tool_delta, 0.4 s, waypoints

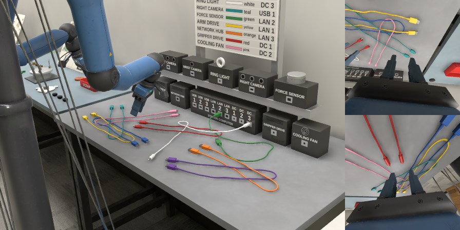R -173 577 1489, -40 91 15, -35 0 -94, 34. L -363 479 1621, 29 94 18, -55 0 84, 34. Base. Camera 654, -2 38 93, 100 5 0

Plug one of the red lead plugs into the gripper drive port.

R534502550501500501496 L500500500 B500500500
